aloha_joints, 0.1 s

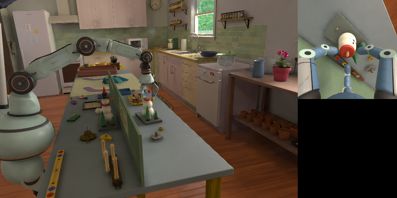R joints 30 52 51 4 70 74, 568 -330 151, 0 0 -100, -26 -97 0, 54, tips 0 -35 136, 30 18 136, -30 18 136. Torso joints 279. Base. Camera -411 -1267 554, 69 66 -30, 68 -74 -5
[0.518, 0.914, 0.891, 0.068, 1.222, 1.298, 0.38, 0.000, -0.035, 0.136, 0.030, 0.018, 0.136, -0.030, 0.018, 0.136, 0.279, 0.000, 0.000, 0.000]

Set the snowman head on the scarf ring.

[0.518, 0.911, 0.887, 0.068, 1.231, 1.299, 0.38, 0.000, -0.035, 0.136, 0.031, 0.018, 0.136, -0.030, 0.018, 0.136, 0.279, 0.000, 0.000, 0.000]
